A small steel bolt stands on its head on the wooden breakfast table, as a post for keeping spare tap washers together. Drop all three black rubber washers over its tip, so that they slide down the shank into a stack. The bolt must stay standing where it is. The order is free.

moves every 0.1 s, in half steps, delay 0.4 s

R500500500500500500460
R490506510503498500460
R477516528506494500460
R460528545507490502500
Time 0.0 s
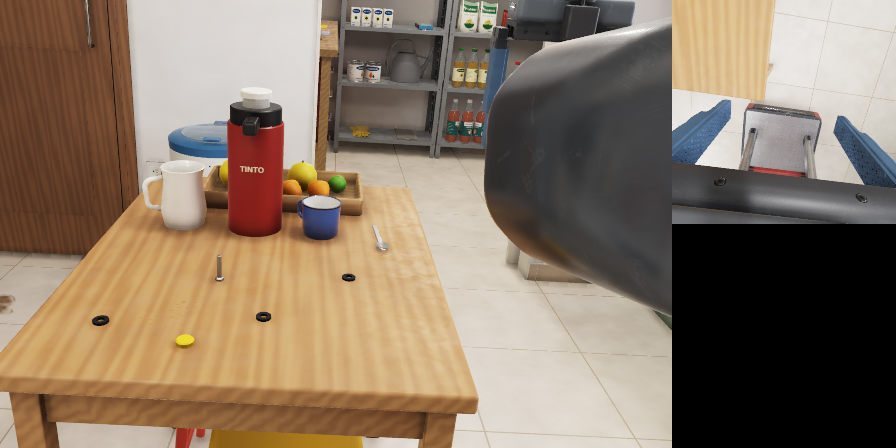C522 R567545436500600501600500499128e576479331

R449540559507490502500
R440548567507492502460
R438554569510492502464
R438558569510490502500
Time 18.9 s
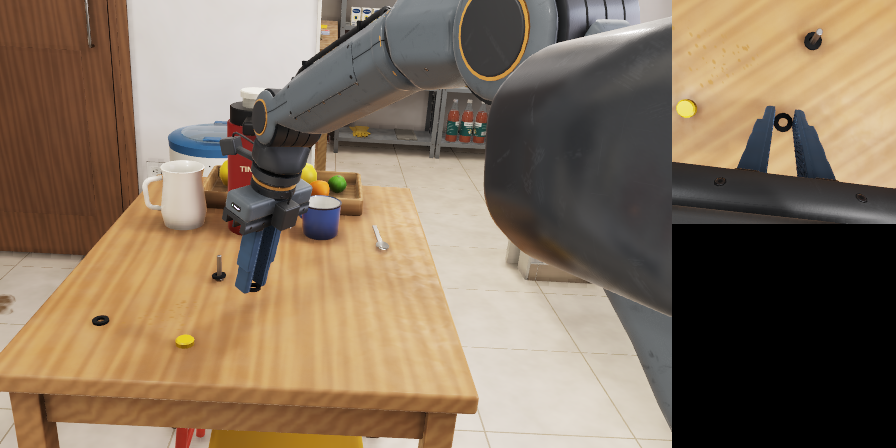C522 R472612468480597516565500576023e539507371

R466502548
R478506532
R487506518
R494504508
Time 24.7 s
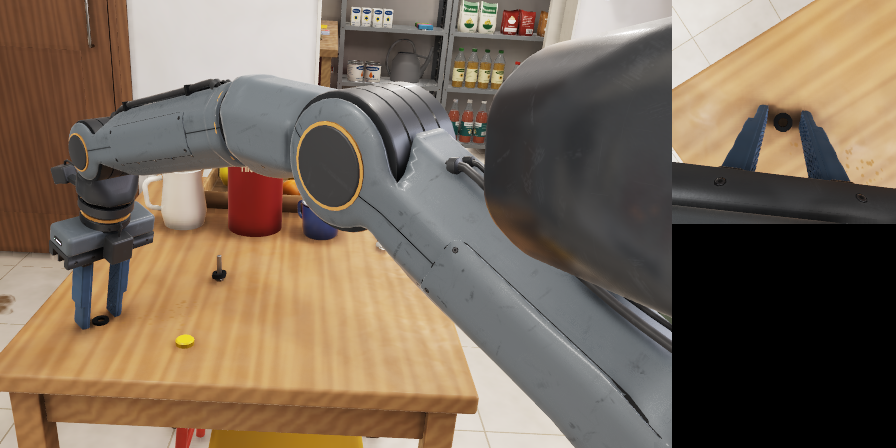C522 R419622452480597517565500576040e510532370

hold
R500502500500500500493
R500502500500500500504
hold
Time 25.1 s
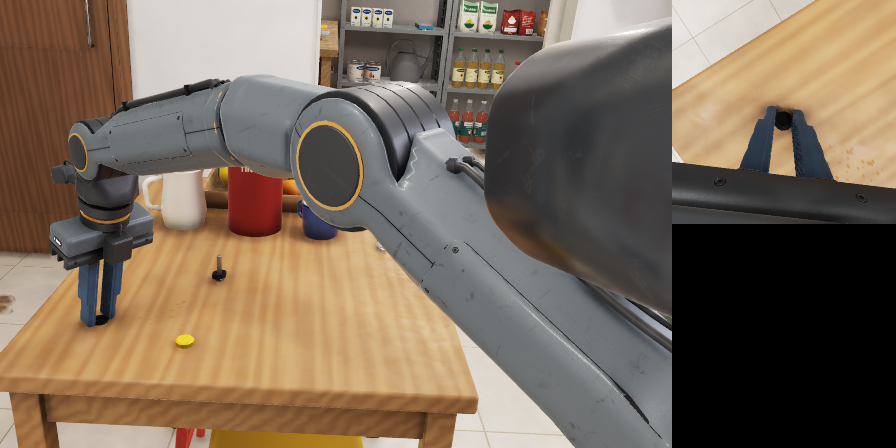C522 R419622452480597517565500576020e510532370

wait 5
R511484509
R522466520
R540452539
R555456553
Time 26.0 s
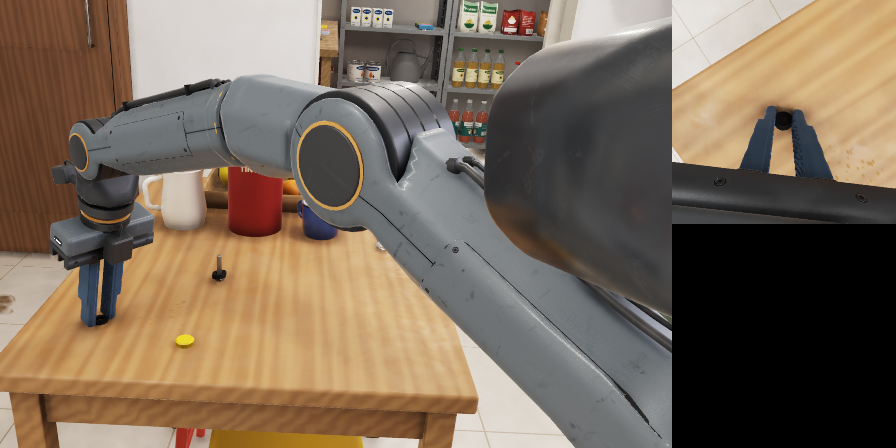C522 R419622452480597517565500576020e510532370

R566460561
R569470564
R573478569
R573484569
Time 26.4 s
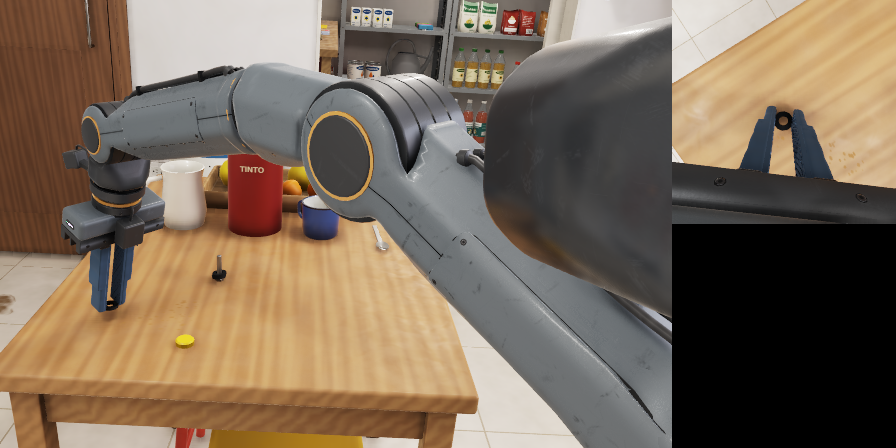C522 R424616456480597517565500576020e512530371

R573488569
R569496564
R561502556
R548504545
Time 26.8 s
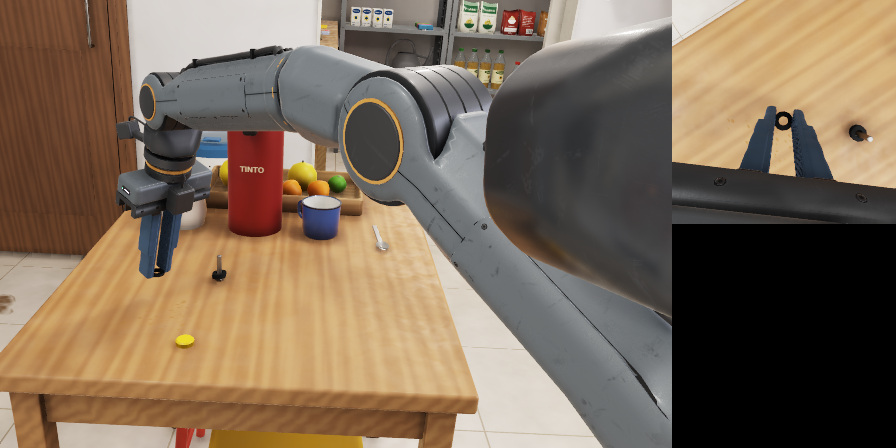C522 R439609470480597516564500576020e520529378

R532506531
R518506516
R507504507
R503500503
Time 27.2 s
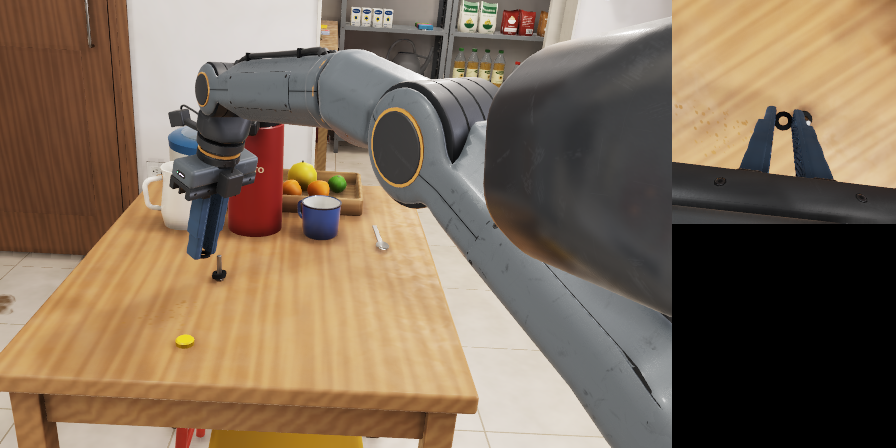C522 R453608484480597516564501576020e526532385

R500500500
hold
hold
R499500501
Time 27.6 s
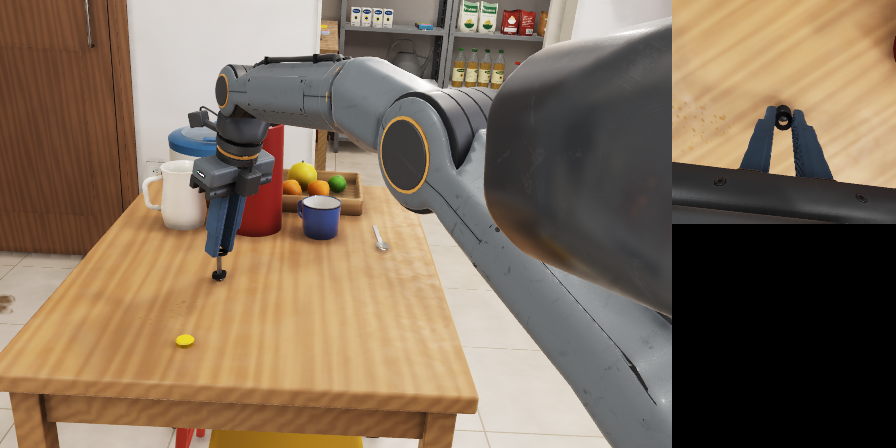C522 R458609488480597517565500576020e528535387

R497500503
R496504504
R497508503
R500510500
R501506499
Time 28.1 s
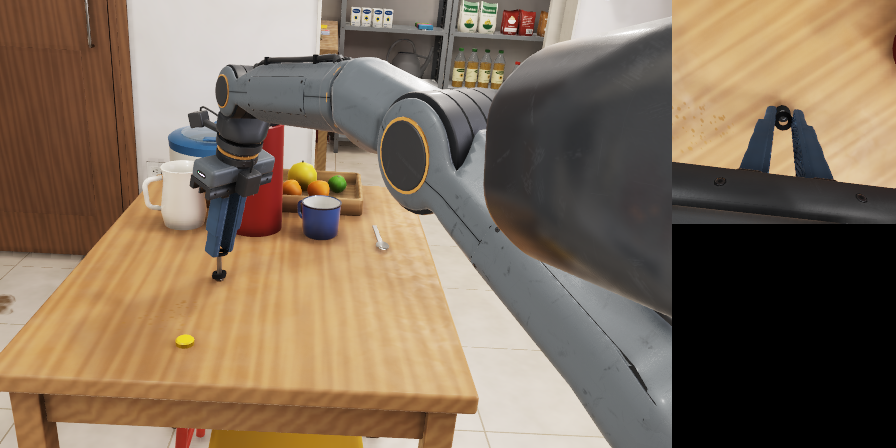C522 R458609489480597517565500576020e528535387

R500508500
R500508500
R500508500
R500508500
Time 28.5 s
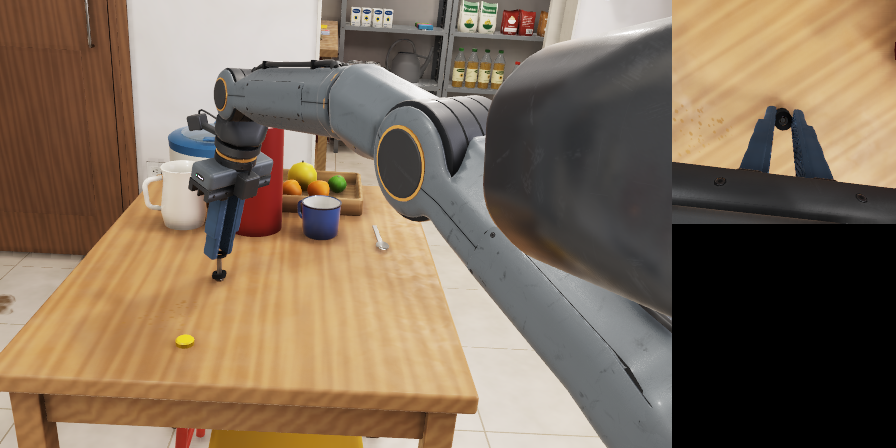C522 R457610489480597517565500576020e527537388

R500508500
hold
hold
hold
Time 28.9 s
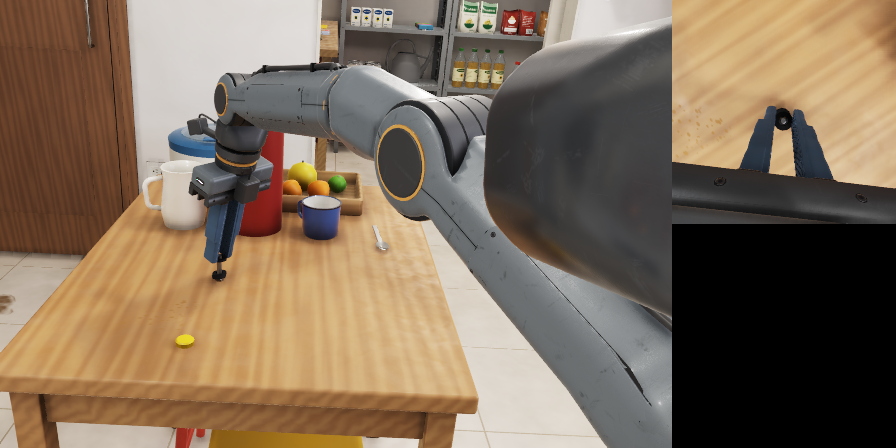C522 R457612489480597517565500576020e527537388

R500500500500500500520
hold
hold
hold
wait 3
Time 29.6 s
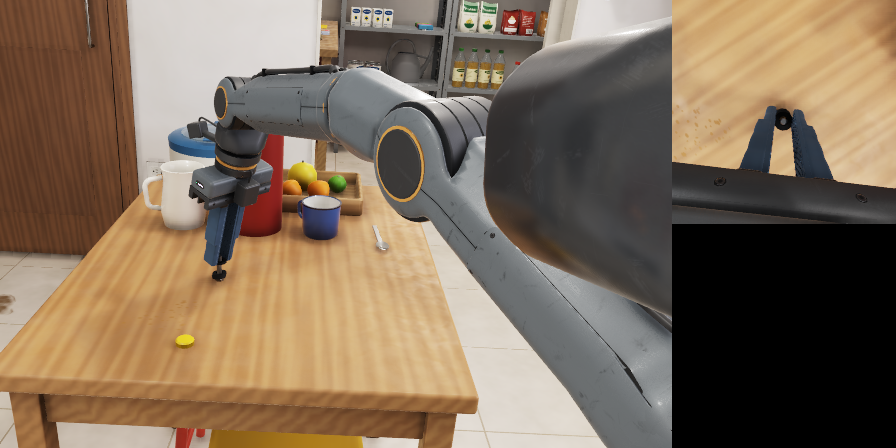C522 R457613489480597517565500576020e527537388

hold
R502476496
R504452493500500500540
R513430479500500500540
R519428465500500500540
R525430454500500500540
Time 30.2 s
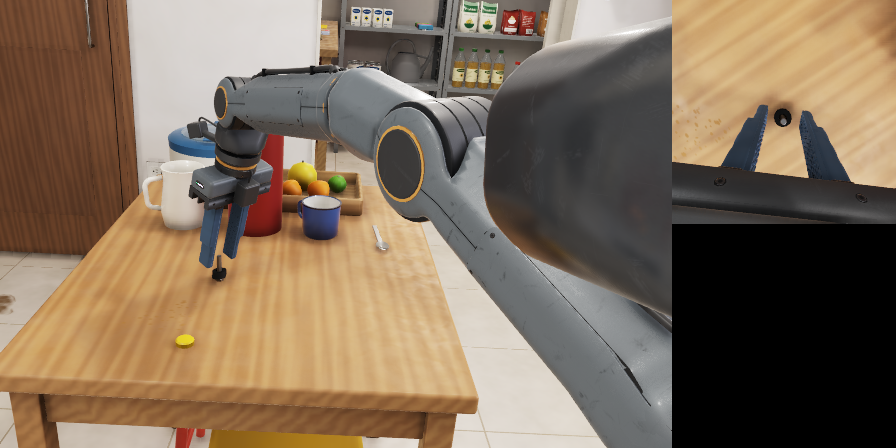C522 R457613489480597517565500576040e527537388

R527450453499500499540
R524466461499500499540
R515480472500500500540
R509492486500500500540
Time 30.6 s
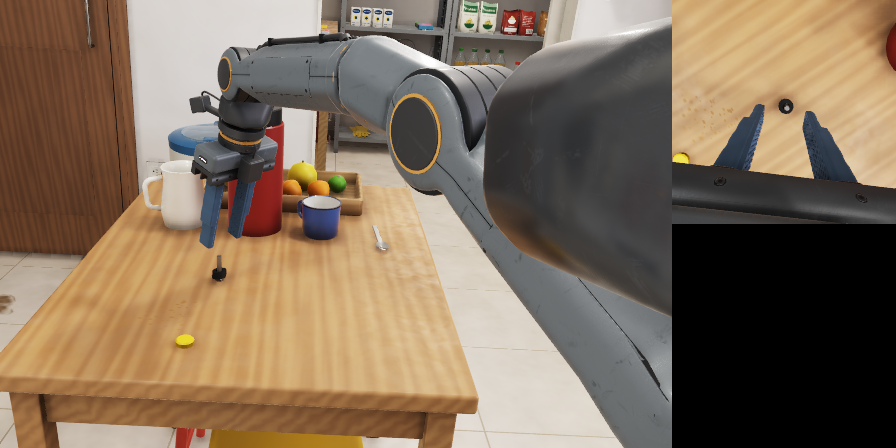C522 R460600485480596517565500576059e530527383

R503496494499500499540
R500500500499500499535
R500502500
hold
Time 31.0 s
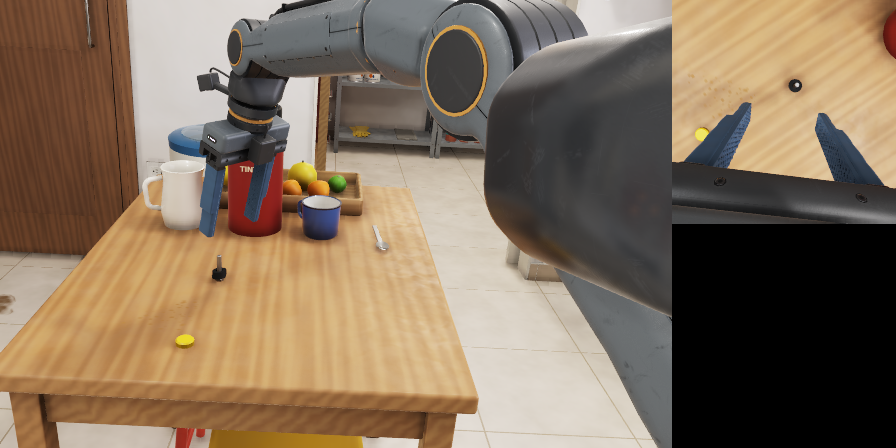C522 R464592477480596517565500576080e535514376

hold
hold
hold
hold
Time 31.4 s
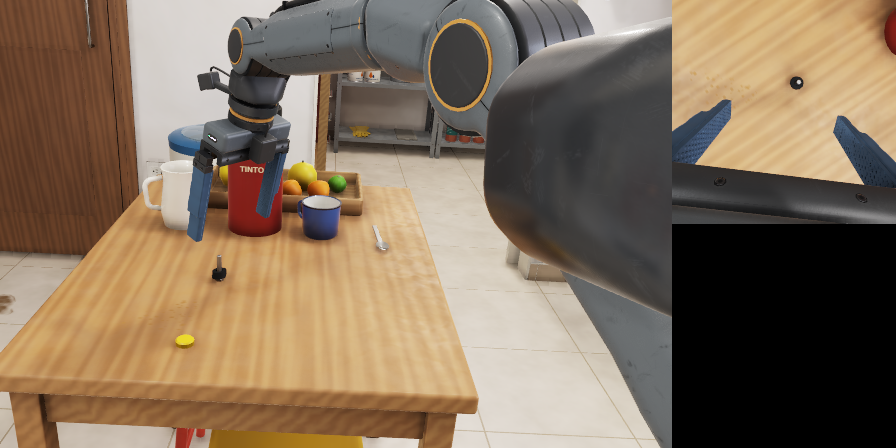C522 R465592476480597517565500576128e535514375

hold
hold
hold
hold
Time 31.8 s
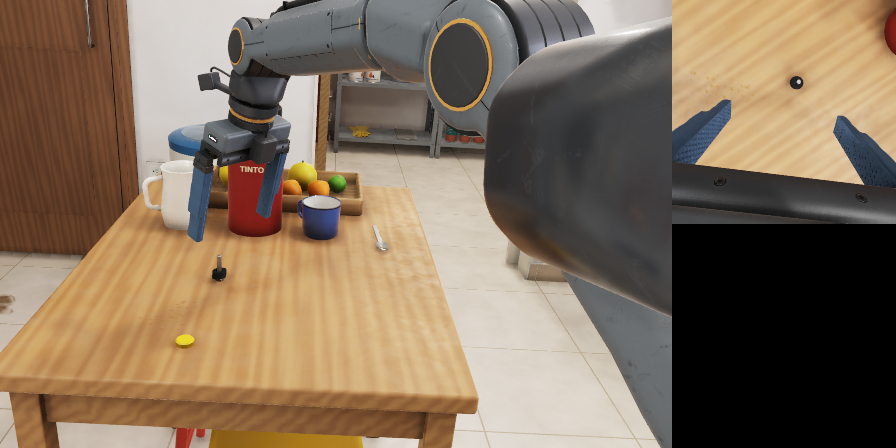C522 R465592476480597517565500576128e535514375

hold
hold
hold
hold
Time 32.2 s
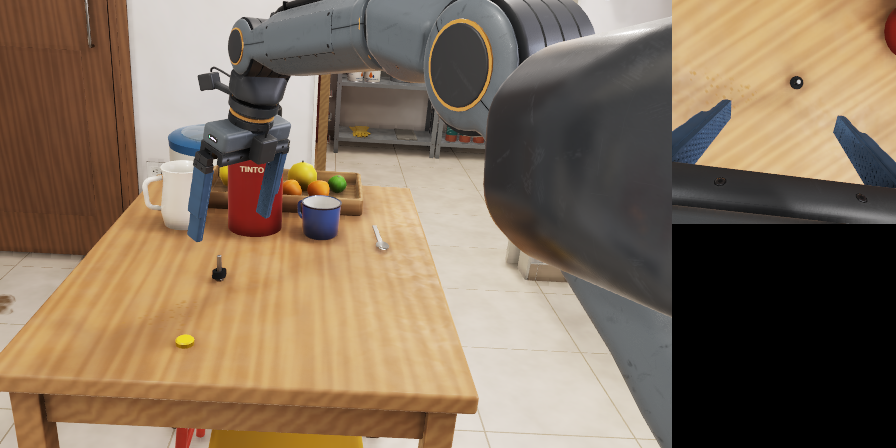C522 R465592476480597517565500576128e535514375

done
